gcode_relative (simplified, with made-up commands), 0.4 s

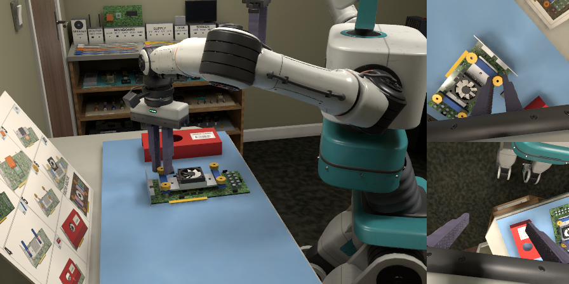R 338 -155 1126, 0 0 -100, 0 100 0, 128. L 495 204 907, 0 0 -100, 98 -19 0, 20. Base. Camera 137 1061 1393, 24 -88 -41, -97 -26 0

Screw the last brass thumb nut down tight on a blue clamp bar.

T2 G91 G1 X0.0 Y0.0 Z0.0 A0.1 B0.2 C-48.3 S12.5
